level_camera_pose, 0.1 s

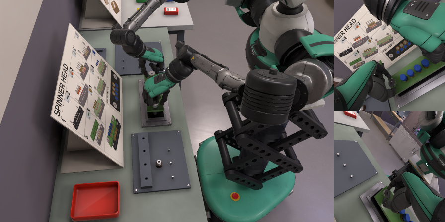R -46 729 858, 1 100 -2, 86 0 51, 16, tips 15 25 124, 15 69 126, 6 43 74, -10 40 66, -21 40 59. L -29 727 702, -1 100 0, 99 1 10, 17, tips 15 -24 125, 15 -69 126, 7 -44 74, -10 -40 66, -21 -39 60. Base. Camera 808, 1 74 67, 100 -2 0
R489682465501600498586500551016t500500500i500500500m500500500r500500500l500500500 L493682426499600500599501510017t500500500i500500500m500500500r500500500l500500500 B500500500

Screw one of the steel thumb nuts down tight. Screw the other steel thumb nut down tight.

R488682465500600500562500579015t501500500 L493682426498600499589502545017t501500500i501501500
